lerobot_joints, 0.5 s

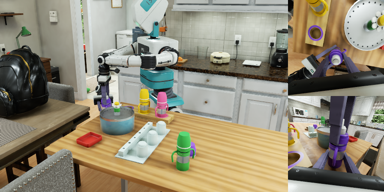R joints 75 8 -119 71 -135 -22 33, 481 205 35, 11 96 -27, 99 -11 0, 57. L joints 97 41 -98 97 -85 86 -155, 480 196 115, 0 0 -100, 50 86 0, 58. Torso joints 398. Base. Camera 877 1780 715, -36 -87 -33, -92 38 0
{"right_j1.pos": 75.3, "right_j2.pos": 7.8, "right_j3.pos": -119.3, "right_j4.pos": 71.5, "right_j5.pos": -134.9, "right_j6.pos": -22.3, "right_j7.pos": 33.2, "right_grip.pos": 44, "left_j1.pos": 97.5, "left_j2.pos": 41.3, "left_j3.pos": -98.2, "left_j4.pos": 97.3, "left_j5.pos": -84.7, "left_j6.pos": 86.1, "left_j7.pos": -154.8, "left_grip.pos": 45, "t1.pos": 398.4, "forward.pos": 0.0, "left.pos": 0.0, "turn_left.pos": 0.0}

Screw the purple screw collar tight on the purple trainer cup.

{"right_j1.pos": 75.0, "right_j2.pos": 7.5, "right_j3.pos": -119.7, "right_j4.pos": 70.8, "right_j5.pos": -135.1, "right_j6.pos": -22.6, "right_j7.pos": 33.5, "right_grip.pos": 38, "left_j1.pos": 97.6, "left_j2.pos": 41.3, "left_j3.pos": -99.3, "left_j4.pos": 97.2, "left_j5.pos": -84.6, "left_j6.pos": 85.2, "left_j7.pos": -123.0, "left_grip.pos": 56, "t1.pos": 401.9, "forward.pos": 0.0, "left.pos": 0.0, "turn_left.pos": 0.0}
